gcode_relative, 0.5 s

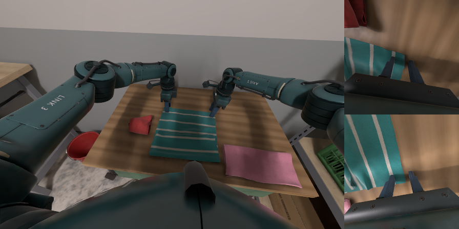R 595 -123 815, -4 18 -98, 100 -2 -5, 38. L 595 108 814, -7 0 -100, 100 -1 -7, 37. Base. Camera 106 12 1294, 67 10 -73, 15 -99 0

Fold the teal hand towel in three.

T1 G91 G1 X-10.0 Y-0.1 Z0.6 A-0.2 B0.1 C-0.1 S0.0
T2 G91 G1 X-10.7 Y-0.1 Z1.8 A0.0 B0.0 C0.0 S0.2
M100 (base) 0.3 0.2 0.0
